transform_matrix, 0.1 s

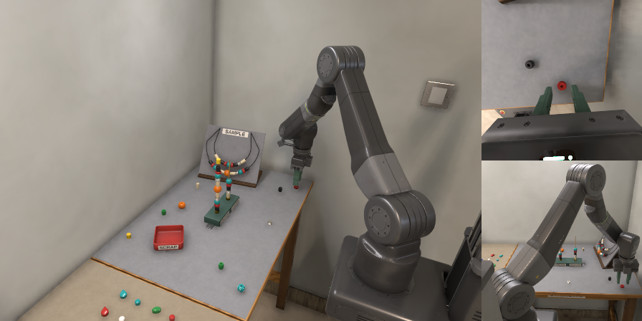R 400 -432 38, 0 0 -100, 1 -100 0, 35. Base. Camera 162 775 748, 33 -82 -47, -91 -40 5
matrix: 1.000 0.008 0.000 0.400 0.008 -1.000 0.003 -0.432 0.000 -0.003 -1.000 0.038; gripper: 0.035
base: 0.000 0.000 0.000

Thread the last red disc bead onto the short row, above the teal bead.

matrix: 1.000 0.008 0.001 0.400 0.008 -1.000 0.001 -0.432 0.001 -0.001 -1.000 0.021
